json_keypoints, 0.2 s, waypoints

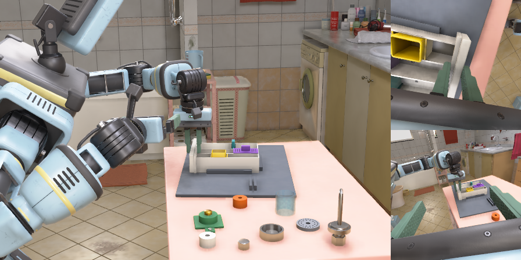R 353 -285 283, 35 93 -7, 93 -35 9, 110. L 506 144 72, 1 1 -100, -97 22 -1, 20. Base. Camera 286 -1466 603, 13 95 -28, 99 -15 -2
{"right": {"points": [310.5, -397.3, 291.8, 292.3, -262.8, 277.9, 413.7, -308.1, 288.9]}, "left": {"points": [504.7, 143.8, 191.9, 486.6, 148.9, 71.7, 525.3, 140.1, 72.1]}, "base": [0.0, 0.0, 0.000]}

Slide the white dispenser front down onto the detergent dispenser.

{"right": {"points": [310.5, -397.2, 291.9, 292.4, -262.6, 277.9, 413.7, -307.9, 289.0]}, "left": {"points": [504.7, 144.3, 184.9, 490.7, 148.8, 64.9, 519.7, 142.3, 64.9]}, "base": [-0.1, 0.0, 0.000]}
